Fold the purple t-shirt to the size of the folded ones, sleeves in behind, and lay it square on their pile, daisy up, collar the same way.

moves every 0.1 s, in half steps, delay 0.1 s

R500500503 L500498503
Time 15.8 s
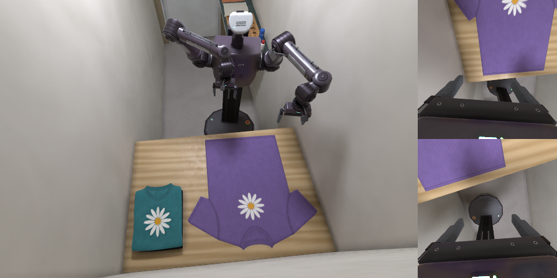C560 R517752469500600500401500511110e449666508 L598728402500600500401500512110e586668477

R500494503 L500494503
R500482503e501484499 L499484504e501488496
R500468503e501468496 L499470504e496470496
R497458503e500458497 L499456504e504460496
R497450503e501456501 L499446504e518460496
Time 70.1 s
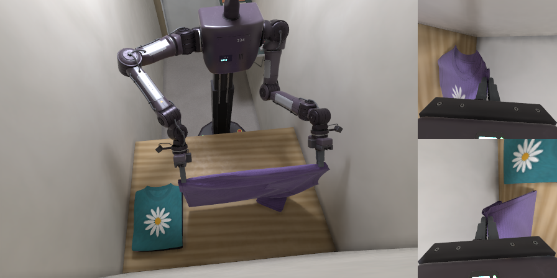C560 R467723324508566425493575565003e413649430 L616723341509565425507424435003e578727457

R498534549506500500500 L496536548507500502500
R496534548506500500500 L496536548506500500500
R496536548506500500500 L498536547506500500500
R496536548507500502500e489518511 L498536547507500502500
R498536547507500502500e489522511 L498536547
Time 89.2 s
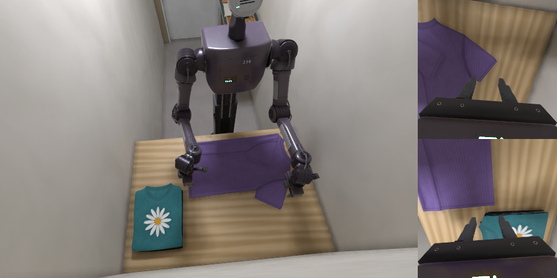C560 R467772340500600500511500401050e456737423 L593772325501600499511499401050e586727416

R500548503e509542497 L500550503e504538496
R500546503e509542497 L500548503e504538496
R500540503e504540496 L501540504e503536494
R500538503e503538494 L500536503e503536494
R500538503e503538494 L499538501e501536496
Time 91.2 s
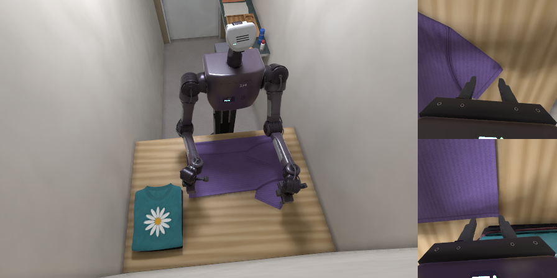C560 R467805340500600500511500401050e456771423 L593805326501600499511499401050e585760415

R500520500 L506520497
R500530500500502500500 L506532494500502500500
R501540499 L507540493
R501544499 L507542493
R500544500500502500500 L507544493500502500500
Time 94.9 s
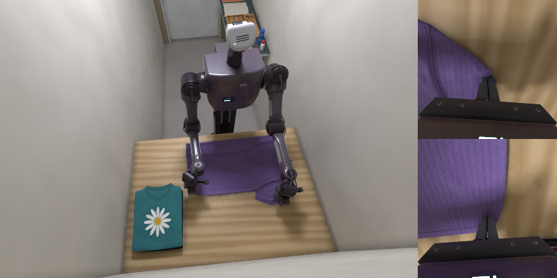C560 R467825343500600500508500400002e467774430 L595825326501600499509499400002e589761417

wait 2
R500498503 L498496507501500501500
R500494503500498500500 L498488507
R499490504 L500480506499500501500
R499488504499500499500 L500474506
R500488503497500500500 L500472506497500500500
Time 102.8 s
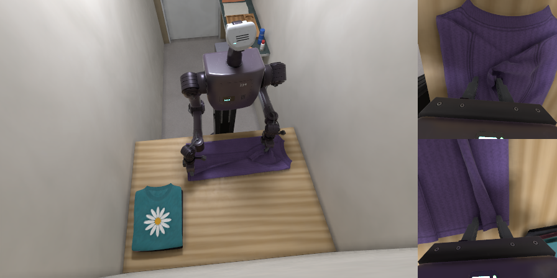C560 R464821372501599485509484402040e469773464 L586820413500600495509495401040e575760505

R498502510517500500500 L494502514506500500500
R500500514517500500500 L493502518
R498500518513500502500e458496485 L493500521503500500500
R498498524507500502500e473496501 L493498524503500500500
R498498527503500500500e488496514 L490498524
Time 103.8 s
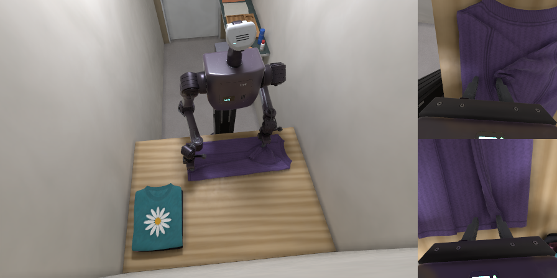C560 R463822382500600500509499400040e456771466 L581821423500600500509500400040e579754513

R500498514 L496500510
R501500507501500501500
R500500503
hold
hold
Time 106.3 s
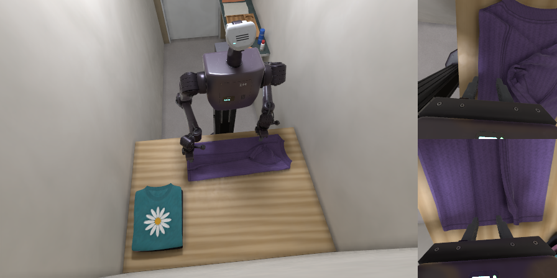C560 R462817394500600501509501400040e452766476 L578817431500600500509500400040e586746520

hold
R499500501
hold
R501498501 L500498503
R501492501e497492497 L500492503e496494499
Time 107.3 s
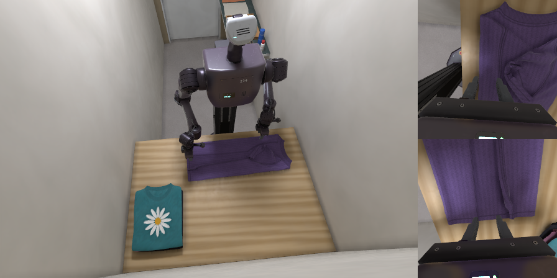C560 R462806394500600500509500400040e450757476 L578806431500600500509500400040e585738520

R501460501e500460500 L501460501e500462497
R500462500e501462499 L501462501e501462499
R500462500e501462499 L500462500e501464499
R500462500e503462500 L500464500e501464499
R501462501e503462500 L500464500e501462499
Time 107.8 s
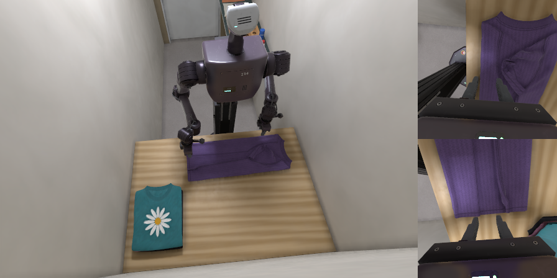C560 R462795394500600501509501400040e450746476 L578795431500600500509500400040e585727520

R501462501e503460500 L500462503e501462499
R501462501e503460500 L500462503e501462499
R500468500e508462500 L501468501e503464497
R499480501e511472500 L500482500e504472496
Re507488502
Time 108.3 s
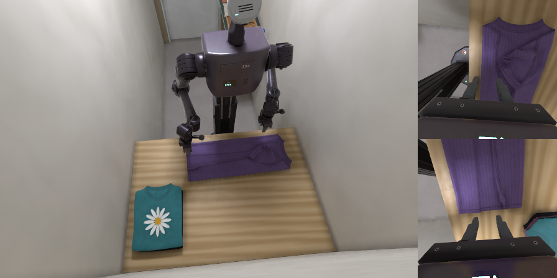C560 R462787394500600501509501400040e451736476 L578787431500600500509500400040e586717519

R501500501 L501498501
hold
hold
hold
B500500502
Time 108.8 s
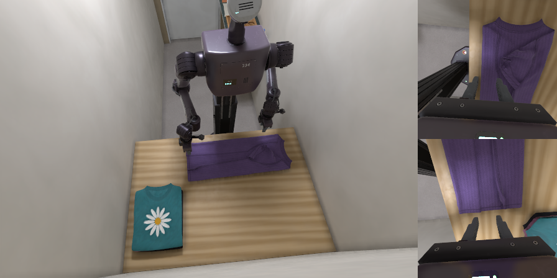C560 R462787394500600501509501400040e452736476 L578787431500600500509500400040e586717519

B499499509
B498499521
B497498532
B497497543
B496497552
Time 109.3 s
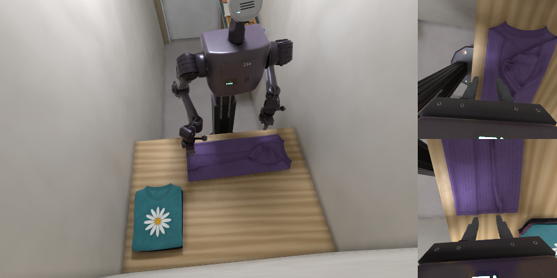C560 R468787389500600501518501402040e450736470 L580787437500600500519500402040e580717526

B495496559
B494496566
B494495571
B494495574
B494495576
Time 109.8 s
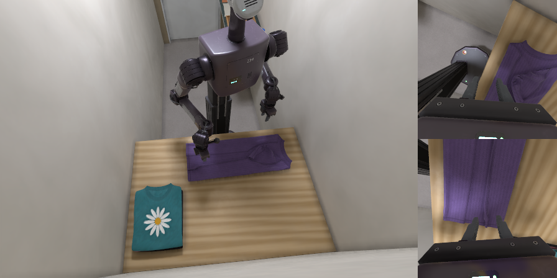C560 R488787380500600501543501410040e450736454 L584787456500600500543500410040e560717541

B494495576
B494495574
B494495571
B495496566
B495496559
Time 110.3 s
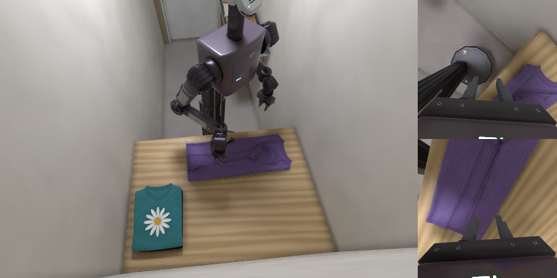C560 R511787376500600500566501425040e454736436 L582787475500600500567500425040e536717551

L500500500 B496497551
B497497542
B498498531
B498499520
B499499509
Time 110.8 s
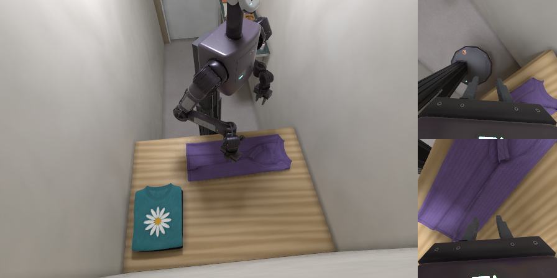C560 R523787377500600500576501435040e458736428 L579787485500600500577500436040e523717553

hold
hold
hold
hold
hold
L501500499500502500500
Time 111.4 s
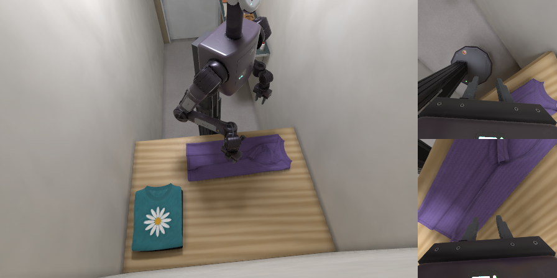C560 R523787377500600500577501436040e458736428 L579787485500600500577500436040e522717553

L501502496500506500500
L504504493499510499500
L506504492499510499500
L504502496500506500500e514506506
L501500499e521500516
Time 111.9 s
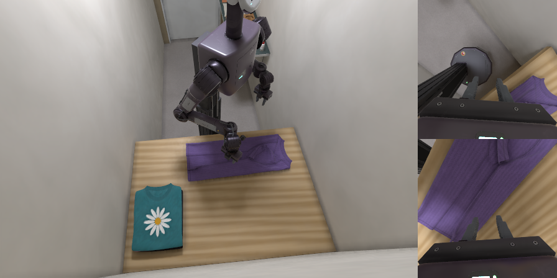C560 R523787377500600500577501436040e458736428 L580788483500600499572499431040e525719553

Le522498517
Le522500517
Le524502516
Le527502516
Le527504513
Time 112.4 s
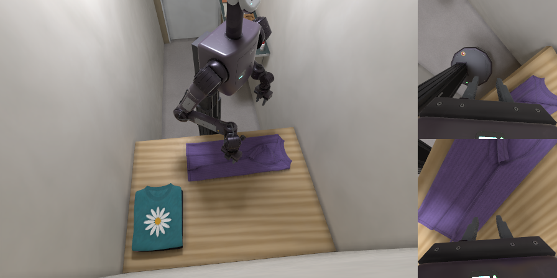C560 R523787377500600500577500436040e458736428 L580788483500600499572499431040e531719557

Le528506512
Le531508509
Le535512508
L500502500500502500510e534512503
L504504496499508499500e525512498
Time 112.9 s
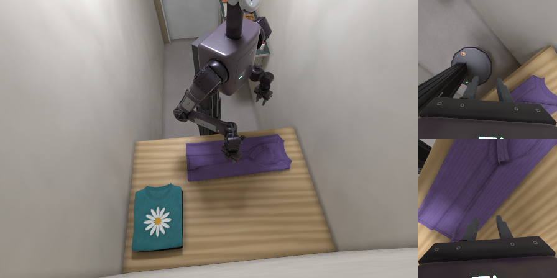C560 R524787377500600500577500436040e458736428 L580788483500600499572499430040e539721559

L509506489500514497500e514514492
L512508483500520497500
L514508478500524497500
L515510475499528499500
L516512473499530499500
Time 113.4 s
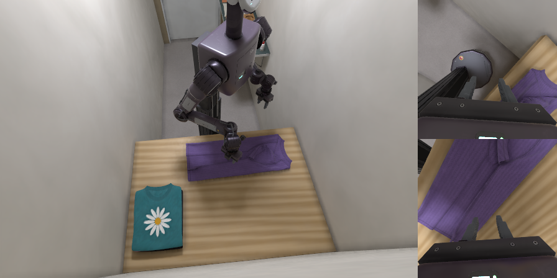C560 R524787377500600500577501436040e458736428 L584790478502600499556498417050e542726555

L517512472497532497500
L519512471499534496500
L519512471499534496500
L517510472497534497500
L516510471497534497500
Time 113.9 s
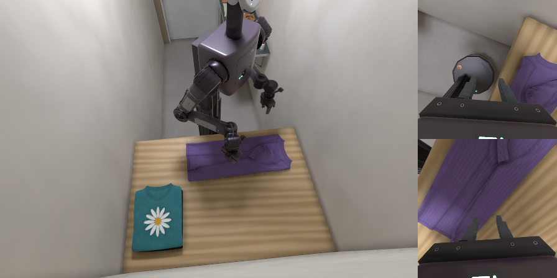C560 R524787377500600500577501436040e458736428 L589794470504600496527495404050e542731548

L516508471499536496500
L517508472499536496500
L517508472497534497500
L515506472497534497500
L513504473499534496500
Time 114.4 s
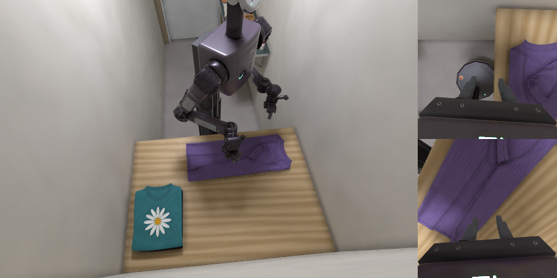C560 R524787377500600500577501436040e458736428 L594796461506600493493493400050e542736540

L515502475500534497500
L513502476501534499500
L512502475501536499500
L512502478501536499500
L512500478503534500500
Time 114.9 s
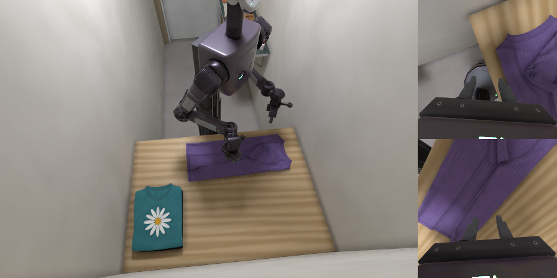C560 R524787377500600500577501436040e458736428 L598797454505600492460495409050e545739533

L510500479503534500500
L510500479503534500500
L510502479503534500500
L510500479503534500500
L510500479503536500500
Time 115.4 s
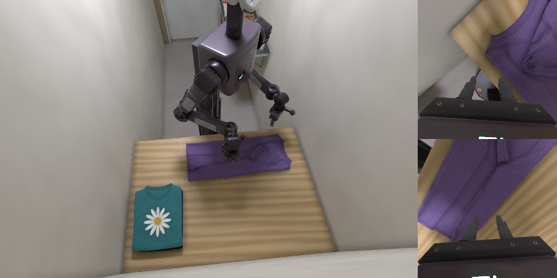C560 R524787377500600500577501436040e458736428 L601798448502600494432497427050e549742525

L510500479503536500500
L512500480503534500500
L510500482503534500500
L509500480503534500500
L509500480503534500500
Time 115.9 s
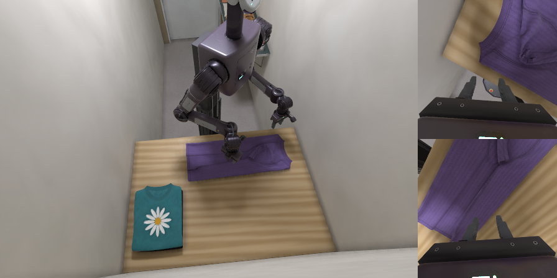C560 R524787377500600500577501436040e458736428 L604798441501600497411499454050e553744518

L509500483503532500500
L507500485501528499500
L506500486500526500500
L506500489501522501500
L504498490501518499500
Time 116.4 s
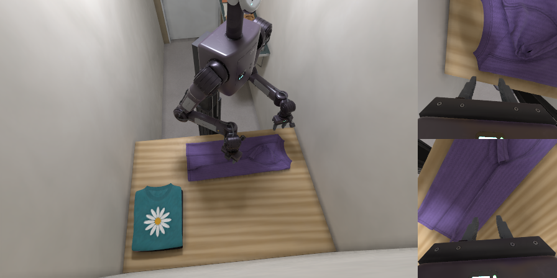C560 R524787377500600500577501436040e458736428 L607798437500600499402500479050e557745512

L503498492501516499500
L503498494500514500500
L503498497500510500500
L501500499500506500500
L500500500500504500500
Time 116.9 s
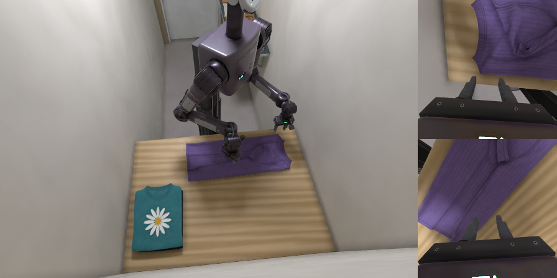C560 R524787377500600500577501436040e458736428 L608798435500600500400500490050e558745510

hold
hold
hold
hold
L499498504
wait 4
R501500501500502500500
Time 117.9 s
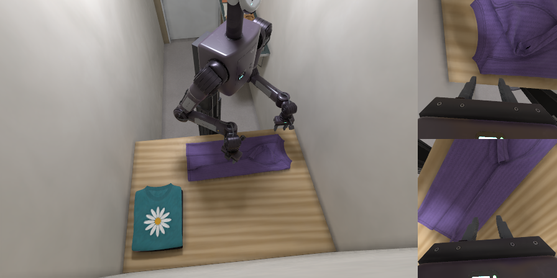C560 R524787377500600500577501436040e458736428 L608798435500600500400500491050e558745510

R503502500500506500500
R507504499500508500500
R510508499500512500500e511506497
R514510497499516501500e514508497
R518510496499520501500e518510496
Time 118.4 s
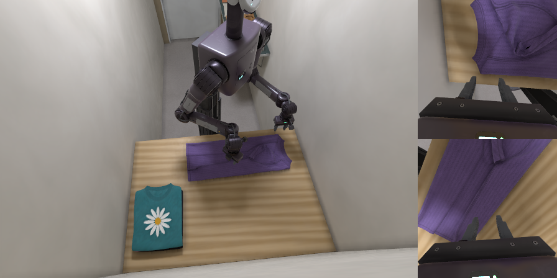C560 R526789376499600500570501429040e460737427 L608798435500600500400500491050e558745510

R523512498501524501500e521512493
R525514498501526501500e526512495
R528516495500528500500e528512492
R533518493499532501500e531512492
R538518493499536501500e533514491
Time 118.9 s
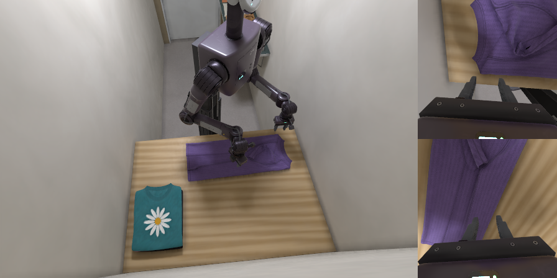C560 R534793374497600501549502413040e467740425 L608798435500600500400500491050e558745510

R543518495500538500500e537514489
R545518495500540500500e540514489
R548518495499540501500e541512488
R551516495499542501500e544510488
R555514497500544500500e547510488
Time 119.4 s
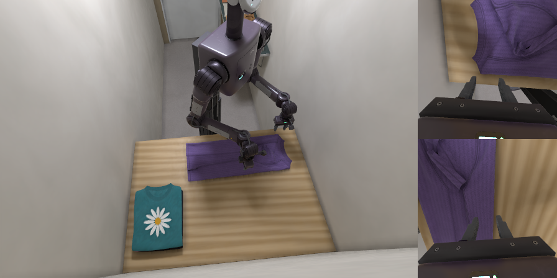C560 R547799372496600502512502401040e478744422 L608798435500600500400500491050e558745510

R559514498499546499500e548510487
R561514499497546500500e548506487
R562510498497546500500e550504485
R564508500499546499500e553504485
R564506502499546499500e551502487
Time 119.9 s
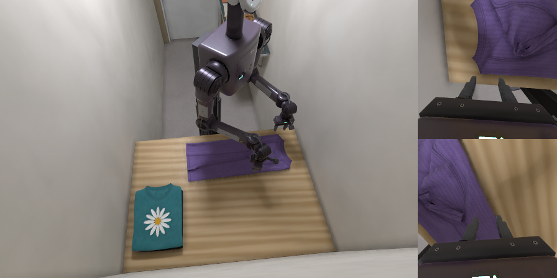C560 R564803371497600502469501405040e491745418 L608798435500600500400500491050e558745510

R565504504499546499500e551498487
R566502505499546499500e553496485
R565500507499544499500e550496485
R562498507499542499500e548494487
R561496508499542499500e548492487
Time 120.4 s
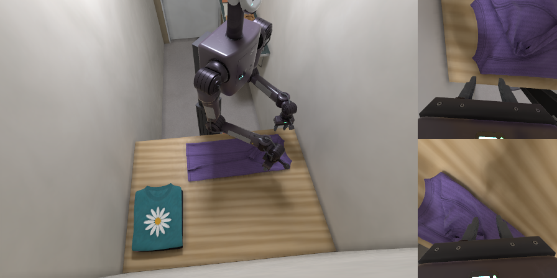C560 R583804372497600502433499426040e504744414 L608798435500600500400500491050e558745510

R558494511499542499500e547490485
R555492511499540499500e544488488
R552492511499536499500e543488489
R548490509499534499500e540488489
R544490511500532497500e537486489
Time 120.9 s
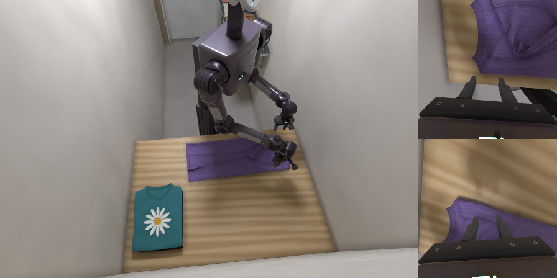C560 R598802375498600501411499455040e516741410 L608798435500600500400500491050e558745510

R541490510500530497500
R537490509499528499500
R532490510499526499500
R527490510499522499500
R523490509499518499500e520490489
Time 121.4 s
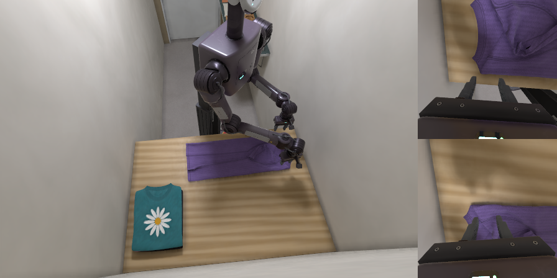C560 R609800378499600500402499479040e524738409 L608798435500600500400500491050e558745510

R518492507499516499500e517490489
R514492503501514499500e516492493
R510494504501510499500
R506496503500506500500
R503496503
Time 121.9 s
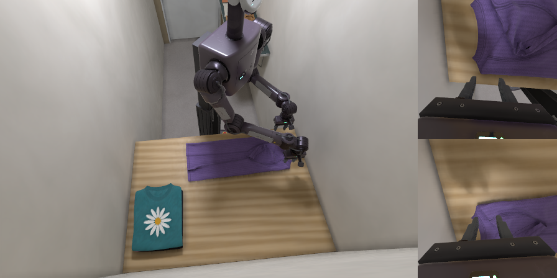C560 R613798379500600500400500491040e527737407 L608798435500600500400500491050e558745510

hold
hold
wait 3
R496498501
hold
hold
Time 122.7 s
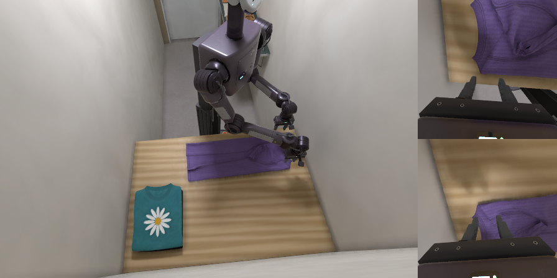C560 R613798379500600500400500491040e527737407 L608798435500600500400500491050e558745510

hold
R499500501 L497500500
R499512501e503510497 L497512500e504512496
R499528501e503528497 L499528501e504530496
R497542500e503540497 L499542501e504542496
R497546500e503540497 L500548500e504544496
R499546501e503540497 L500546500e506542497
